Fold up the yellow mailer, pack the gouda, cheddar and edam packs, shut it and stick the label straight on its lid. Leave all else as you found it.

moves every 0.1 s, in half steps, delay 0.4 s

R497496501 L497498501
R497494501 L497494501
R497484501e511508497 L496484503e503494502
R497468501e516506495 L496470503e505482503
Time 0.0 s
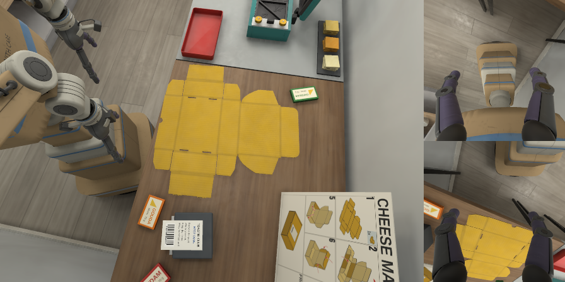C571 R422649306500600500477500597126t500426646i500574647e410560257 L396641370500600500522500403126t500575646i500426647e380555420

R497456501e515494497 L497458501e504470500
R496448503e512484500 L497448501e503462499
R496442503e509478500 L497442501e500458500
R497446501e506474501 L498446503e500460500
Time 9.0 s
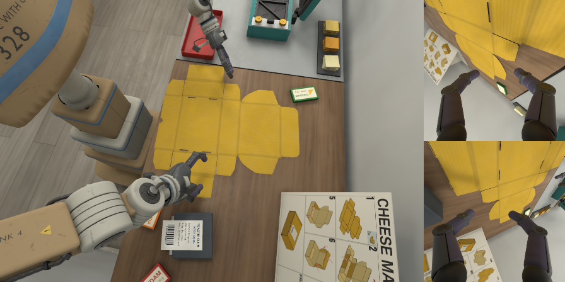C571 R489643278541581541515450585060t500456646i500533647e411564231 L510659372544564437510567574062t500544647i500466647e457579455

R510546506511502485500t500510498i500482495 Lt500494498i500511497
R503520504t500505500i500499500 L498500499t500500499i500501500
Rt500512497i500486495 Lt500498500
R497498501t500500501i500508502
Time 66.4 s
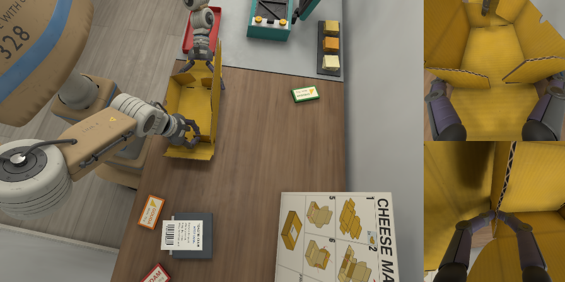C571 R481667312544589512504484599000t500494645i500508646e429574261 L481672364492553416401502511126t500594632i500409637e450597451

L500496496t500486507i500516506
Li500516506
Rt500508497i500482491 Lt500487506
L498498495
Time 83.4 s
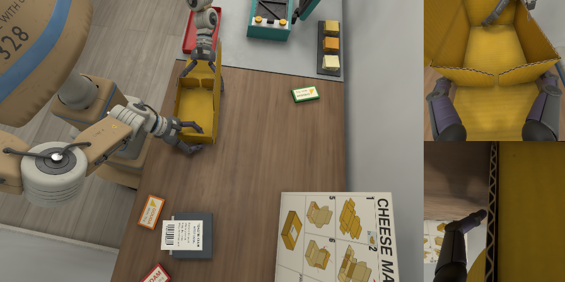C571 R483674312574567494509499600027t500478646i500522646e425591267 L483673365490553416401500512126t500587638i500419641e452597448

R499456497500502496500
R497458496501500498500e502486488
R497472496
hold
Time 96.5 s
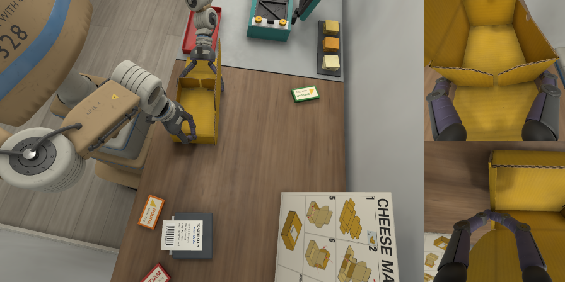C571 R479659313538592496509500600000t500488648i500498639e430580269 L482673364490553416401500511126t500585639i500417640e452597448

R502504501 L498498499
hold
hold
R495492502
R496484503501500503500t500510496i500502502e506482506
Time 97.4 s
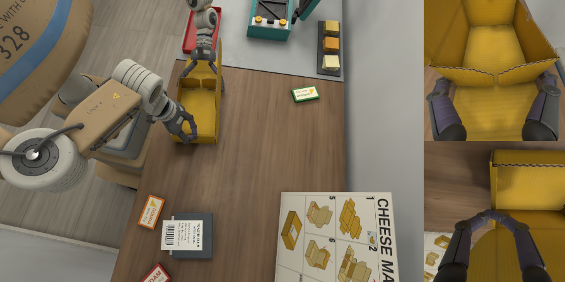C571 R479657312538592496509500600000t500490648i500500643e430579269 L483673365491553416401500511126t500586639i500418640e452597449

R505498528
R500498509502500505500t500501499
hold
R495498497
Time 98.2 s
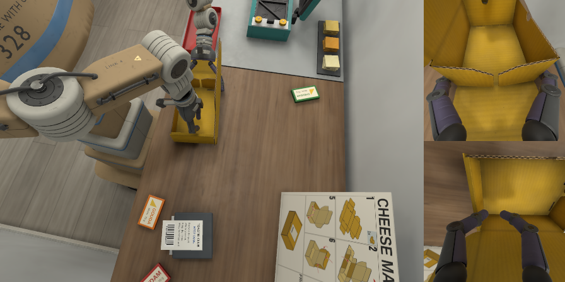C571 R482656322514599499509500600021t500481646i500518646e433571289 L483673365491553416401500511126t500586639i500418641e452597449

R489496450498500462500e487510417
R490514465497498464500e486520444 Lt500489505i500521507
R495532484496498466500
R505554496497500464500
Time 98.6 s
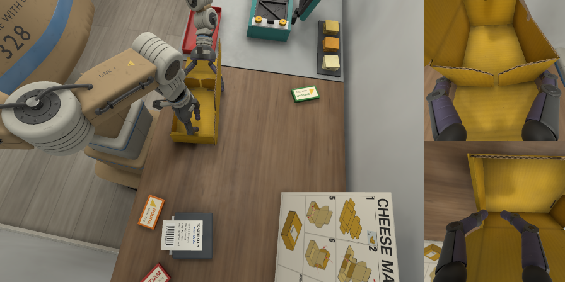C571 R481654319523597498509500600022t500480646i500519646e433572281 L483673365490553416401500511126t500586639i500418641e452597449

R507570499497500464500i500499500
R503572499498500467500t500504499i500494498
R497558498499500474500t500504500i500496500
R495538497498500483500t500504501i500496501
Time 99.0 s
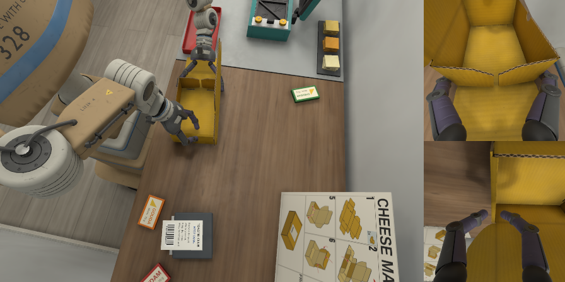C571 R480657312548588496508500600022t500480646i500519646e431576267 L483673364490553416401500511126t500586639i500419641e452597449

R497520498499500490500t500503501i500497501
R498506499t500505500i500496500
R498500499501498498500t500506500i500495500
Rt500505500i500495500
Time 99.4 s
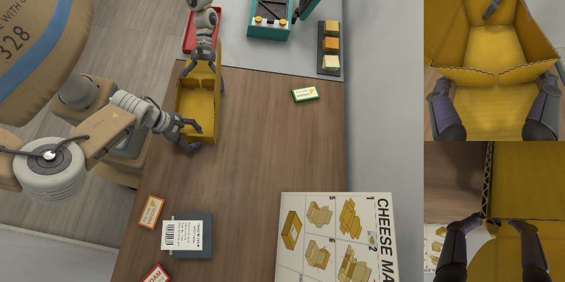C571 R482671312566575494509500600016t500483645i500515646e427587267 L483673364491553416401500511126t500587638i500419641e452597449

Rt500502499i500497499
Rt500506496i500490495
Rt500510495i500485492
Rt500510495i500485492
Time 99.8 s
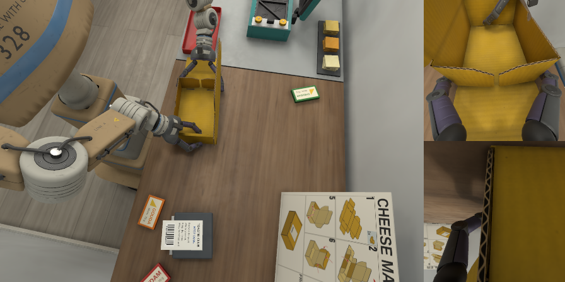C571 R482674312569572494509500600008t500488646i500512647e427588268 L483673364491553416401500511126t500587638i500419641e452597449

Rt500510496
Ri500486494
hold
Rt500509496i500487494 Lt500490504i500516506
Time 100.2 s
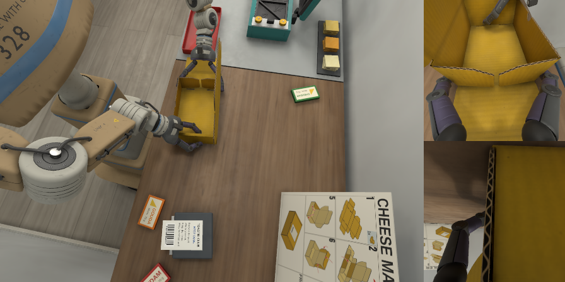C571 R482674312569572494508500600004t500489645i500510646e427588268 L483673364491553416401500511126t500587638i500419641e452597449

R497498501501500498500t500508497i500489496 Lt500492503i500512505
R497498501500500496500t500507497i500490496 Lt500494503i500509504
R497498501i500491496 Lt500495503i500508504
R497500498499500497500t500506498i500491497 Lt500496502i500506503
R497502498i500492497 Li500505503
R498504499 Lt500496502
R497508498500500496500t500505498
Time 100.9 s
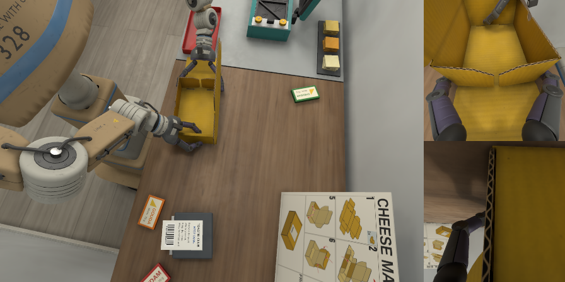C571 R482674312570571494508500600005t500489646i500510646e427588268 L483673365491553416401500511126t500587638i500418641e452597449

R497510498499500493500i500493497 Li500506503
R497512498499500493500
R497516498499500493500
R497518498499500493500 Lt500497502i500505502
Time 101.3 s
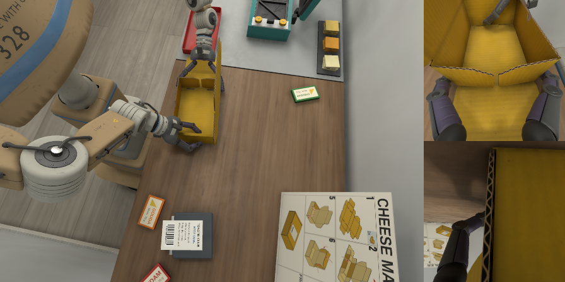C571 R482674312571570494509500600005t500489646i500510646e427588268 L483673365491553416401500511126t500587638i500417640e452597449

R497518498498500492500
hold
R494518499497500489500
hold
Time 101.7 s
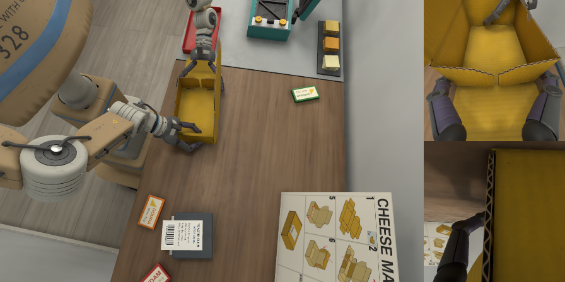C571 R482674312573569494509499600005t500489646i500510646e427588268 L483673365491553416401500511126t500587638i500417640e452597449

hold
R497506498499500497500
R497496498499500502500t500504498i500495498e503496504 Lt500498501i500504502
R498494499498500499500t500501500i500498500 Lt500499501i500501501
R497494501499500497500t500499500i500501500 Lt500501499i500499499
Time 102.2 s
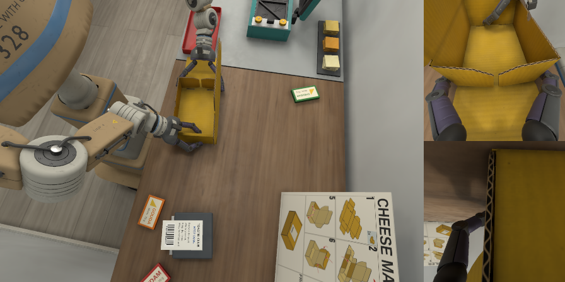C571 R482674312572569494508499600005t500489646i500510646e427589268 L483673365490553416401500511126t500587638i500417640e452597448

Rt500498500i500502500 Lt500501499i500498499
R497496498 Li500499499
hold
hold
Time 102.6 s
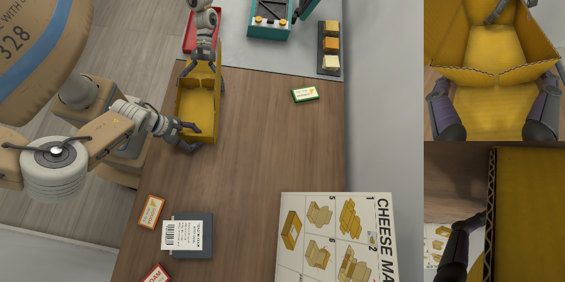C571 R482674312570571494508500600006t500488646i500511646e427588268 L483673364491553416401500511126t500588637i500416640e452597449

Ri500499499 Lt500498501
Ri500498499 Li500504502
Lt500497502
hold
Li500505502
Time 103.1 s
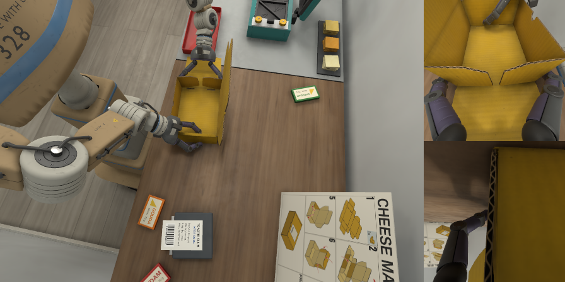C571 R482674312571570494508500600010t500486646i500513646e427588268 L483673364490553416401500511126t500591635i500413637e452597449

Lt500497502
Ri500498499 Lt500496502i500505503
hold
Li500505503
Ri500498500
Li500504502
Lt500491505i500513506
Lt500484508i500525510
Ri500498499 Lt500482508i500529510
Ri500498499 Lt500482508i500527509
Lt500485507i500522508
Rt500504500i500501500 Lt500486506i500519507
Ri500502501 Lt500487506i500517507
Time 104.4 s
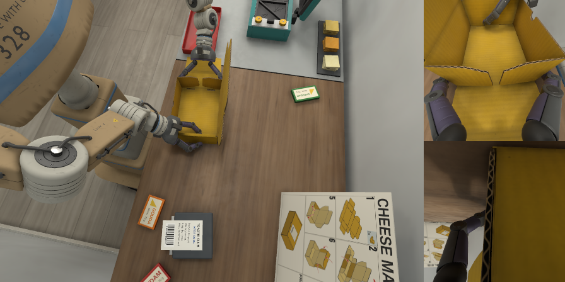C571 R482674312571570494508500600009t500486646i500512646e427588268 L483673364490553416401500511126t500588637i500416639e452597449

Rt500502499i500497499 Lt500490505i500513506
Rt500509495i500486494 Lt500492504i500510505
Rt500515492i500476488 Lt500494503i500507503
Rt500517491i500476487 Lt500497502i500503502
Rt500517492 Lt500498501i500501500
Ri500477488 Lt500499501i500499500
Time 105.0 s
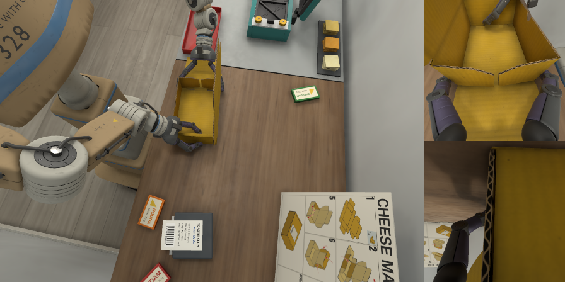C571 R482674312571570494508500600007t500488646i500512646e427588268 L483673365490553416401500511126t500586638i500418641e452597449

Lt500499501
Lt500499501i500501501
Lt500498501i500502501
R498498499 Lt500498500i500501500
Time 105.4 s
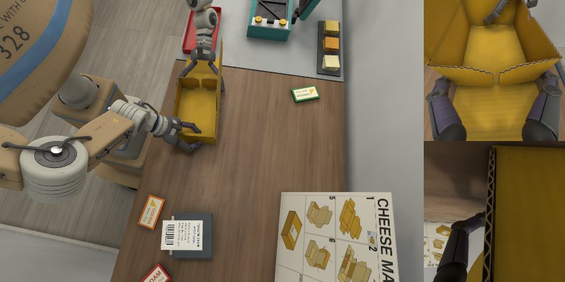C571 R482674312571570494508500600003t500489645i500509645e427588268 L483673365490553416401500511126t500588637i500415639e452597449

Lt500499500
Lt500499501i500502501
Lt500495503i500508504
Lt500488506i500518508
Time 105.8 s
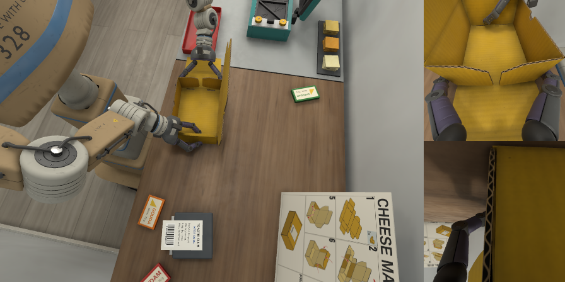C571 R482674312571570494508500600003t500489645i500509645e427588268 L483673365490553416401500511126t500589637i500413638e452597449

Lt500483508i500526510
Li500524509
Lt500486507i500520508
Lt500489505i500514506
